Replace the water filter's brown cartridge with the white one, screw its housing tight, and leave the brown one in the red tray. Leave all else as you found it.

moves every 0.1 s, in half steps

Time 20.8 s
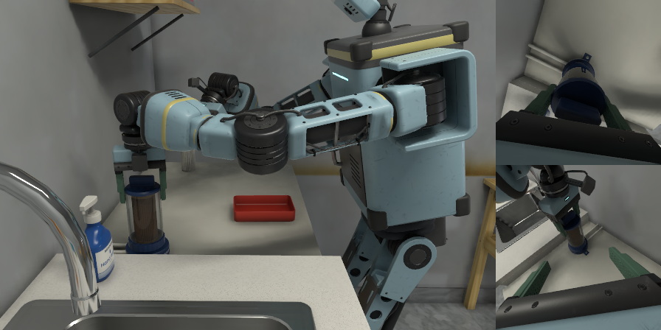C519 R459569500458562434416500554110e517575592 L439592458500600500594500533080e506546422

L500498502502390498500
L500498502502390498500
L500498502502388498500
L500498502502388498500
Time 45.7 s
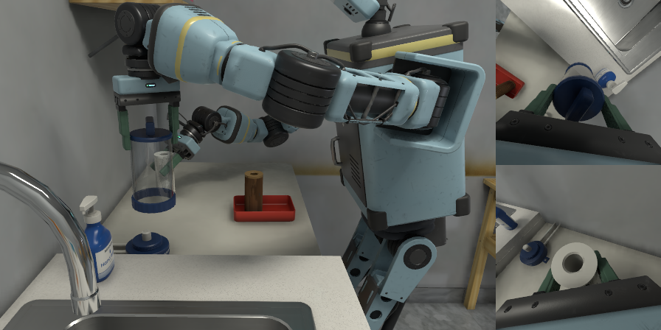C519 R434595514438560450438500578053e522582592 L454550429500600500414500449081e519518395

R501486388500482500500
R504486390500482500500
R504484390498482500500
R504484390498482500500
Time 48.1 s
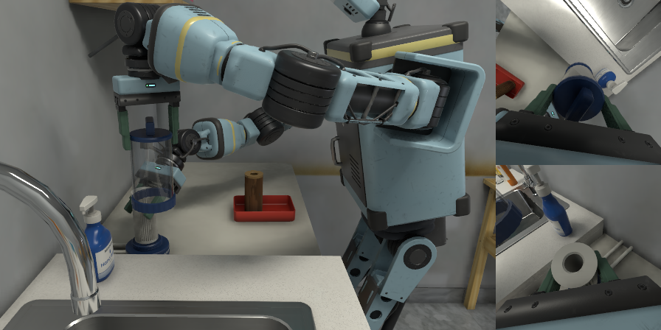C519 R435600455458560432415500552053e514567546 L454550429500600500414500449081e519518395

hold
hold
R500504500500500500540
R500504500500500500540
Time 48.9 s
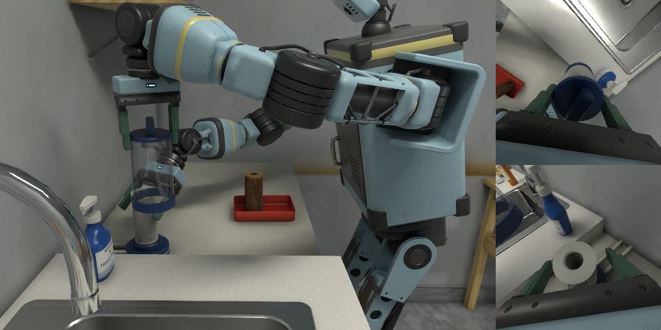C519 R436598456458560432415500552098e514568547 L454550429500600500414500449081e519518395

R520458535 L493500517e492490512
R526448544 L484500535e484482527
R529444550500500500500 L472498560e471482547
R531442552500500500508 L462496577
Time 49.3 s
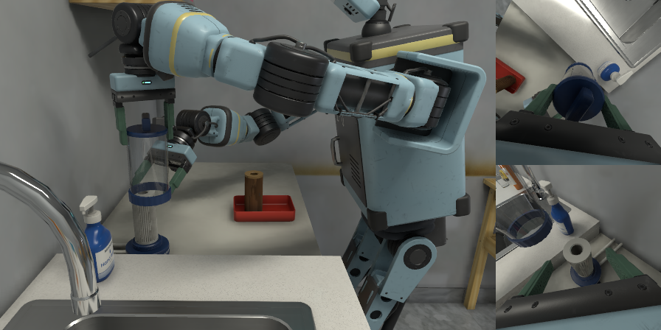C519 R442587466458560432415500553098e512571560 L449550438500600500414500449081e516515401

R536462555 L458502588
R538474556500500500509 L456500589
R543492564e521530565 L462512577
R546504567 L474528559
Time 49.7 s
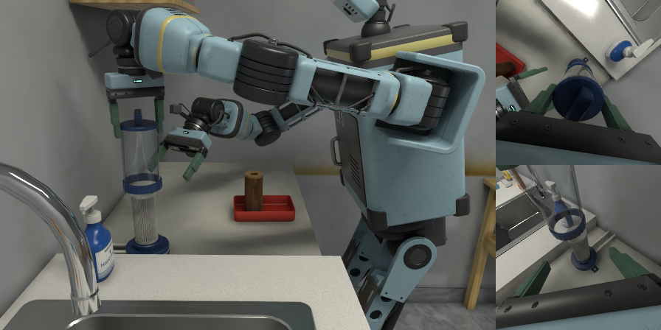C519 R451583479458560432415500553110e514576574 L441552456500600500414500449081e507514419

R540510556 L485550533
R529510538 L494570513
R515506516 L498582500
L500582498
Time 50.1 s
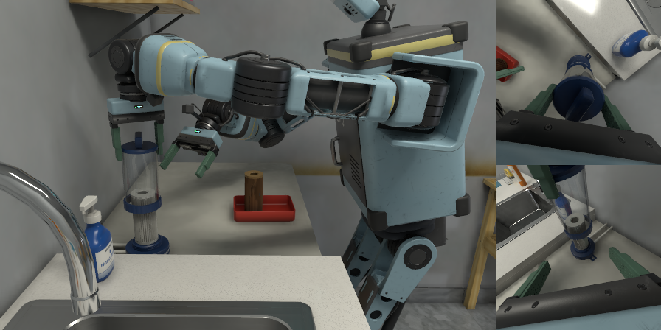C519 R456584486458560432415500553110e518580583 L439567459500600500414500449081e506521421

R500500500 L500582498
L500580500
L500572500
L502560500
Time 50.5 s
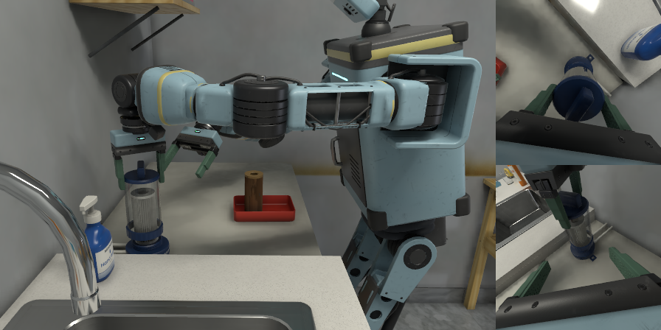C519 R456584486458560432415500553110e518580583 L439584459500600500414500449081e505530420

L502542500
L500528500
L498520500
L500520502
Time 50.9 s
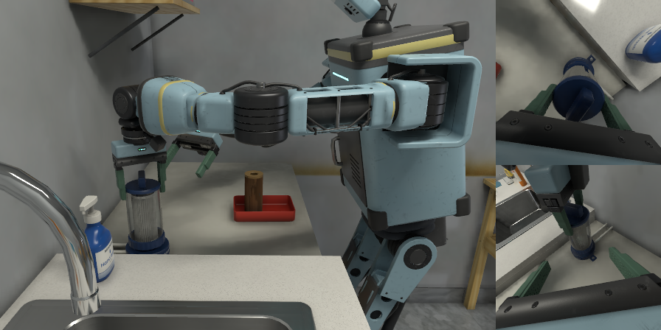C519 R456584486458560432415500553110e518580583 L439589458500600500414500449081e506533420

L500522502
hold
hold
hold
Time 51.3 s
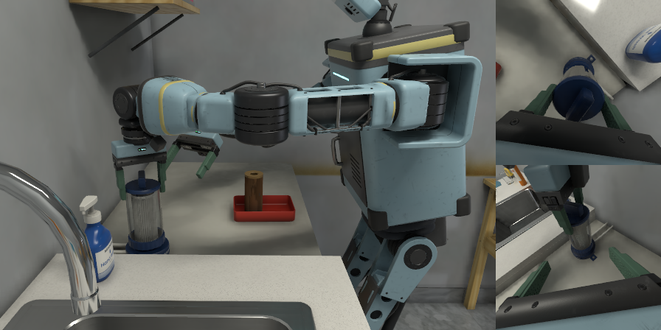C519 R456584486458560432415500553110e518580583 L439589458500600500414500449081e506533420

hold
hold
R494496501
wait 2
R496498499
hold
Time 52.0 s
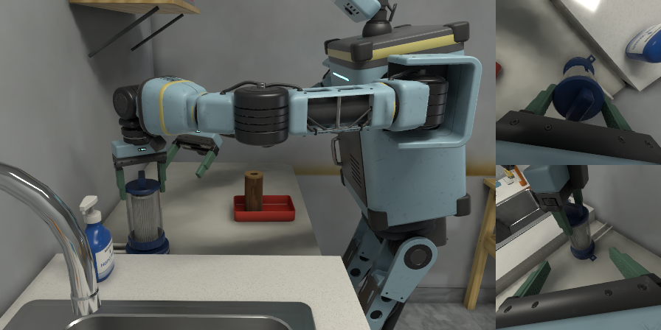C519 R456584486458560432415500553110e518580583 L439589458500600500414500449081e506533420

hold
L500514502
L500508502500504500500
L500506502498522500500
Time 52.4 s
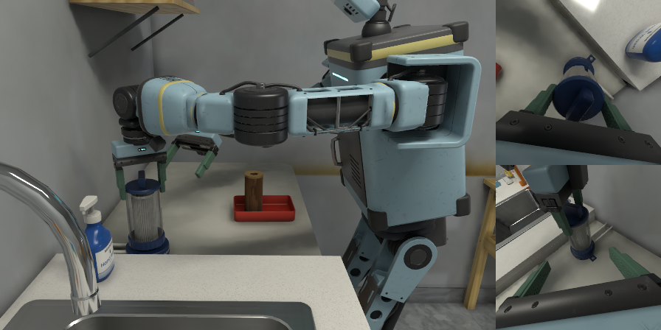C519 R456584486458560432415500553110e518580583 L439589458500600500412500452081e506533419

L500506502498546500500
L500506502498574500500
L500506502498596502500
L500506502498606502500
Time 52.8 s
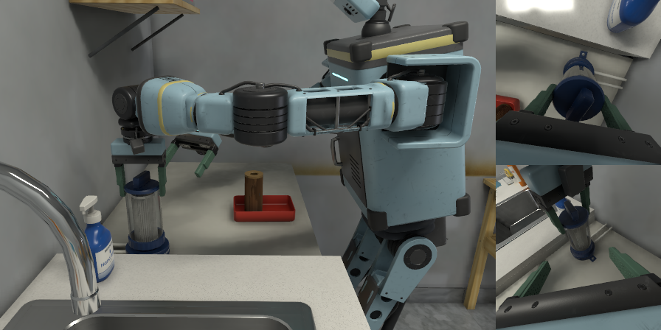C519 R455584486458560432415500553110e518579583 L439589458501600500400501508081e505533419

L498506502498608502500
L498506502501608504500
L498506502501608504500
L498506502501608504500
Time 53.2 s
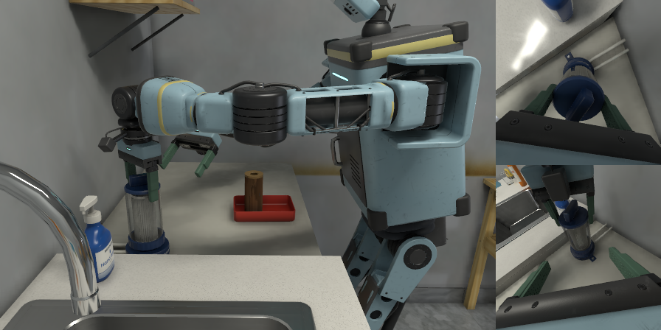C519 R455584486458560432415500553110e518579583 L439589458501600499436501577081e505533420

L498506502503608504500
L499506504503608504500
L499506504503608504500
L499506504503610504500
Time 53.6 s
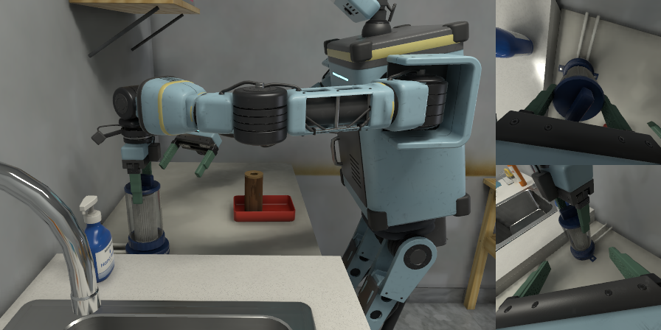C519 R456584486458560432415500553110e518579583 L439589458500600498510502600081e505533420

L499508504504610501500
L501508504504608499500
L501508504504608499500
L501508504502608500500
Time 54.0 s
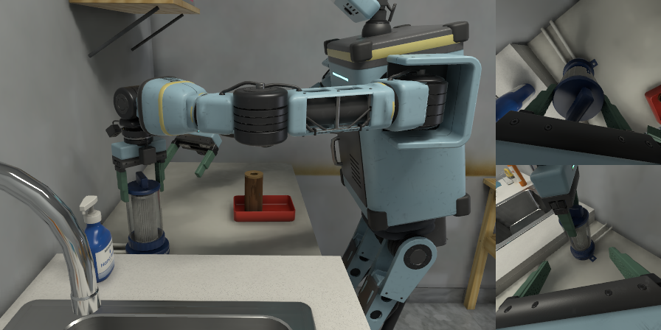C519 R456584486458560432415500553110e518579583 L439589458500600499578501562081e505533420

L501508504502608500500
L501508504502608500500
L501508504502608500500
L501508504502608500500
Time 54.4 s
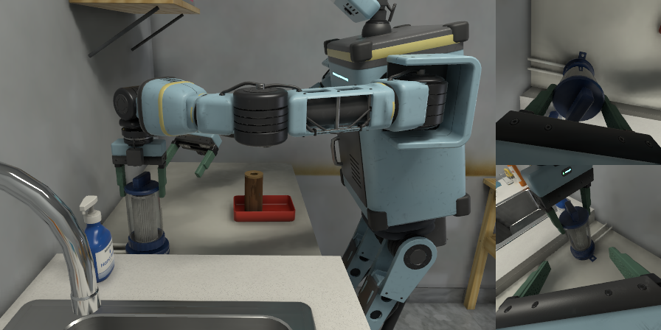C519 R456584486458560432415500553110e518579583 L439589458500600499599500488081e506533420

L501508504500608500500
L501508504500608500500
L501508504500608500500
L501508504500608502500
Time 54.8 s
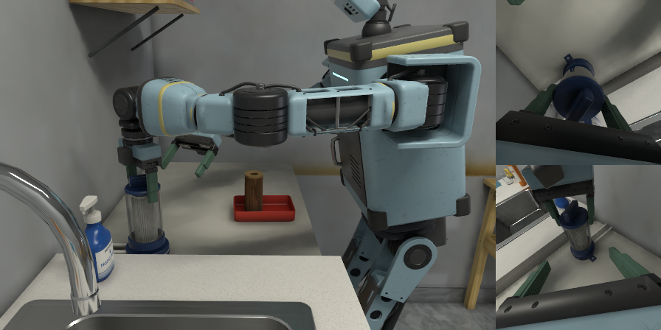C519 R456584486458560432415500553110e518579583 L439589458500600500561500421081e505533420

L500508502500610502500
L501508504500608502500
L501508504500604502500
L501508504500586500500
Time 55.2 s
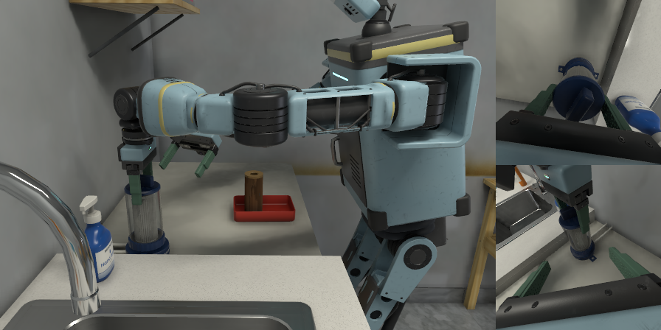C519 R456584486458560432415500553110e518579583 L439589458500600499489499401081e506533420

L501508504502564500500
L500508502500536500500
hold
hold
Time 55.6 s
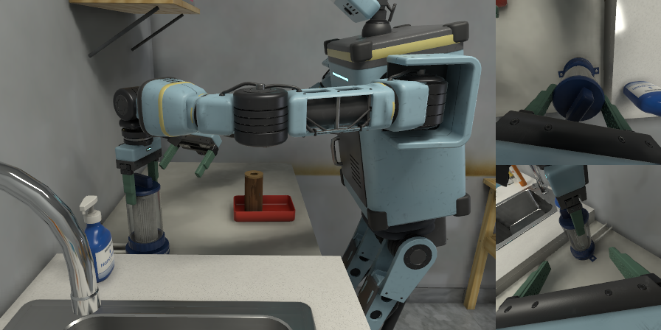C519 R456584486458560432415500553110e518579583 L439589458500600500467499405081e506533420

L500514502502500500520
L501518504502496500500
L500512502500478500500
L500500500500454500500
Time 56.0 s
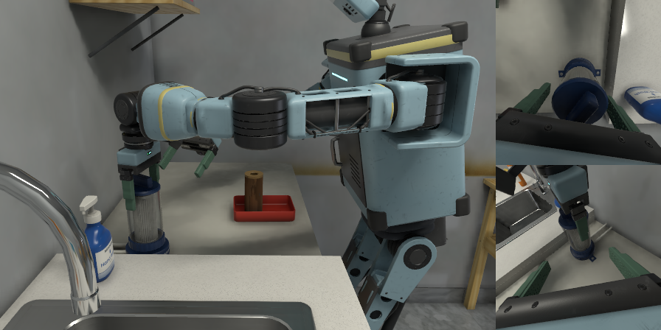C519 R455584486458560432415500553110e518580583 L439592459500600500479500402101e506534419

L500500498500424498500
L500502500500402498500
L500502500500392498500e500494500
L500500500500390500500
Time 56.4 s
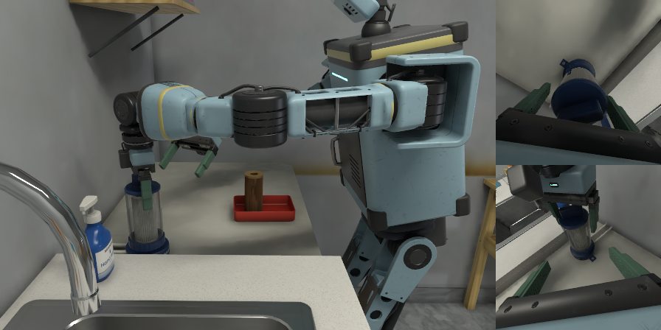C519 R455584486458560432415500553110e518579583 L439592459500600500549500413101e505534420

L500500500500388500500
L500502500502390498500
L500502500502390498500
L500502500500390498500
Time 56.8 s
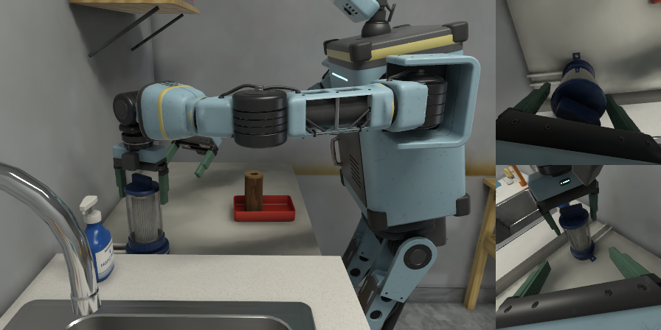C519 R455584486458560432415500553110e518580583 L439592459500600500597500477101e505534420

L500500500500390498500
L500500500500390500500
L500500500500390500500
L500502500500390498500
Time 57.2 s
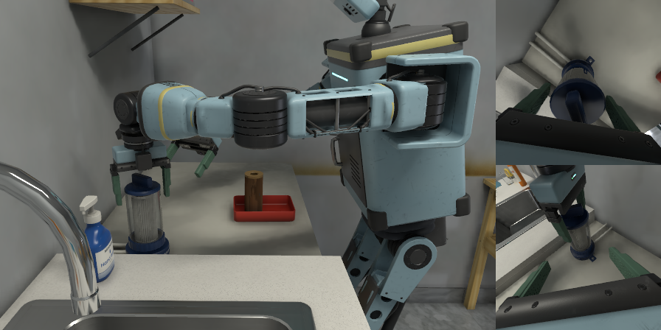C519 R455584486458560432415500553110e518579583 L439592459500600500583500556101e506534420

L500502500500390498500
L500500500500388500500
L500500500500388500500
L500500500500394498500
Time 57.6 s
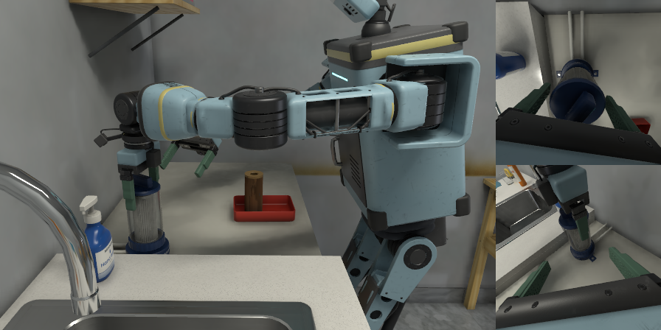C519 R455584486458560432415500553110e518580583 L439592459500600500515500599101e506535420

L500500500500414498500
L500500500500436500500
L500502500500466500500
hold
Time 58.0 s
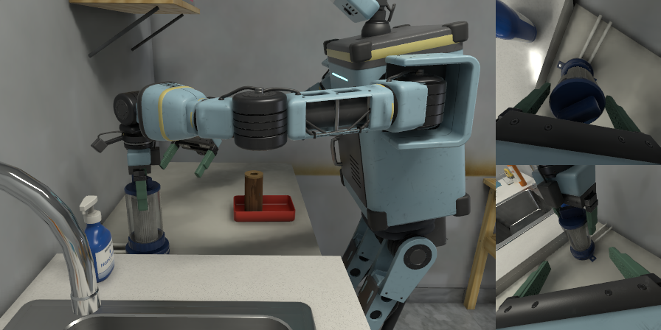C519 R455584486458560432415500553110e518580583 L439592459500600500476500597101e505535420

hold
L500500500500500500460
L500500500500500500460
L500500500500500500460
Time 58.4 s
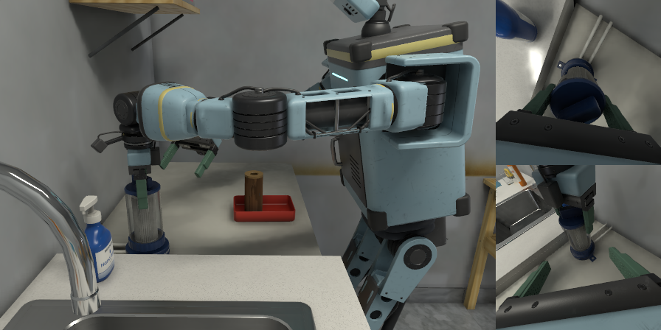C519 R455584486458560432415500553110e518580583 L439592458500600500476500597082e505535420

L500500500500500500460
L500500502502500500490
L500500502502500500490
L500500502500504500490
L501500504500524500500
L501500504500548500500
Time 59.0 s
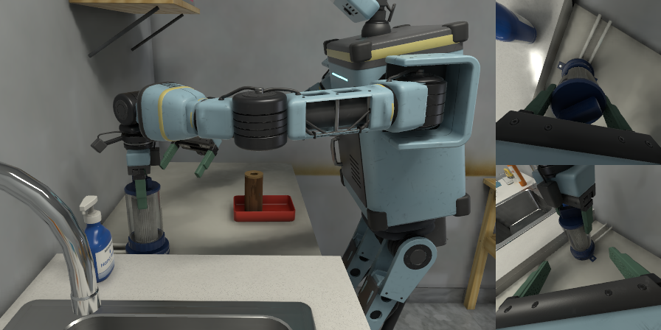C519 R455584486458560432415500553110e518580583 L439592458500600500483500598081e505535420

L500500502500576502500
L500500502500600502500
L500500502500612502500
L500500502500612502500
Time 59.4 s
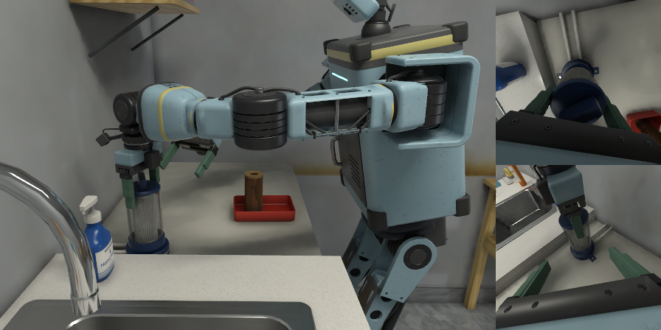C519 R455584486458560432415500553110e518580583 L439592458500600500548500588081e505535420

L500500502500612502500
L500500502500610502500
L500500502500610502500
L500500502500612502500
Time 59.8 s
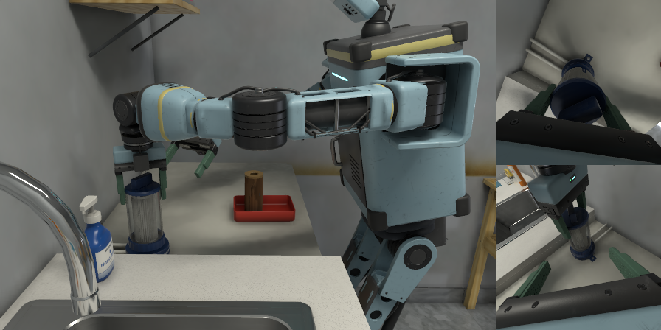C519 R455584486458560432415500553110e518580583 L439592458501600500597499524081e505535420

L500500502500610502500
L498500502500610502500
L498500502503612504500
L498500502503612504500
